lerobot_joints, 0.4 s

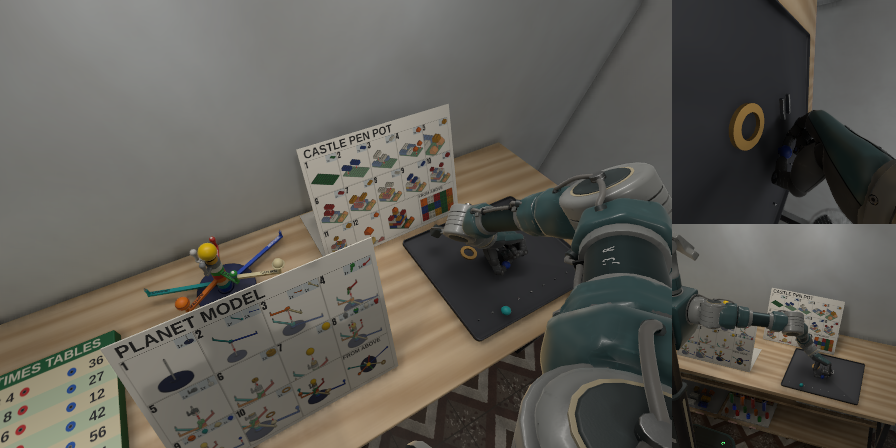R joints 68 61 -123 66 55 -75 84, 344 -612 9, -66 -22 -72, 35 -94 -4, 7, tips 17 29 106, 18 59 107, 6 44 68, -10 41 61, -22 40 55. Torso joints 750. Base. Head -24 50. Camera 123 -37 707, 59 -26 -77, -41 -91 0
{"j1.pos": 68.0, "j2.pos": 61.2, "j3.pos": -122.9, "j4.pos": 65.6, "j5.pos": 54.9, "j6.pos": -74.5, "j7.pos": 84.2, "grip.pos": 8, "thumb_x.pos": 17.3, "thumb_y.pos": 29.2, "thumb_z.pos": 106.2, "index_x.pos": 18.2, "index_y.pos": 59.3, "index_z.pos": 107.4, "middle_x.pos": 6.2, "middle_y.pos": 43.6, "middle_z.pos": 68.4, "ring_x.pos": -10.4, "ring_y.pos": 41.0, "ring_z.pos": 61.0, "little_x.pos": -21.7, "little_y.pos": 40.2, "little_z.pos": 55.4, "t1.pos": 750.4, "forward.pos": 0.0, "left.pos": 0.0, "turn_left.pos": 0.0, "pan.pos": -24.0, "tilt.pos": 49.9}

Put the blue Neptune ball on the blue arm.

{"j1.pos": 67.8, "j2.pos": 61.0, "j3.pos": -122.9, "j4.pos": 65.3, "j5.pos": 55.0, "j6.pos": -74.3, "j7.pos": 84.2, "grip.pos": 6, "thumb_x.pos": 17.3, "thumb_y.pos": 29.7, "thumb_z.pos": 105.1, "index_x.pos": 18.2, "index_y.pos": 56.7, "index_z.pos": 106.4, "middle_x.pos": 6.2, "middle_y.pos": 43.6, "middle_z.pos": 68.4, "ring_x.pos": -10.5, "ring_y.pos": 41.3, "ring_z.pos": 60.9, "little_x.pos": -21.4, "little_y.pos": 40.2, "little_z.pos": 55.4, "t1.pos": 750.4, "forward.pos": 0.0, "left.pos": 0.0, "turn_left.pos": 0.0, "pan.pos": -24.0, "tilt.pos": 49.9}
